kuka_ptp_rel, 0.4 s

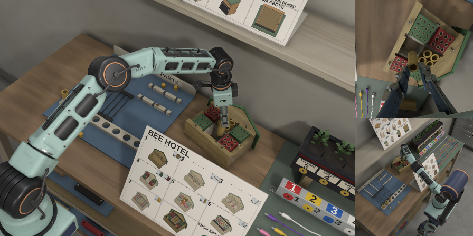R joints 0 63 -43 54 33 62 25, 689 -268 166, 12 -21 -97, 85 53 -1, 26. Torso joints 448. Base. Camera -168 -488 1201, 57 27 -78, 53 -84 9

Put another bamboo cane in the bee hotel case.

PTP_REL {A1 0.00, A2 2.67, A3 0.16, A4 0.60, A5 1.64, A6 -2.78, A7 -0.49}
GRIP(16.4)
SET_torso({t1 -1.6})
